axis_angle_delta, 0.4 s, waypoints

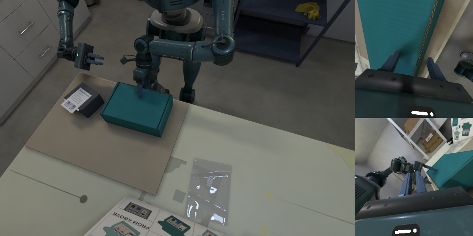R 418 -194 196, 17 97 18, 82 -3 -57, 12. L 447 -2 88, 42 -1 -91, -91 2 -42, 71. Base. Camera 904 296 810, -44 -14 -89, -28 96 -1

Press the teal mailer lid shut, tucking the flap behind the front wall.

right position: 0.1 0.0 -0.3; rotation: -0.74 0.28 0.61 3.3; gripper: 4.3
left position: 0.0 0.0 0.3; rotation: 0.08 0.98 0.17 0.2; gripper: 7.0
base: 0.0 0.0 0.0
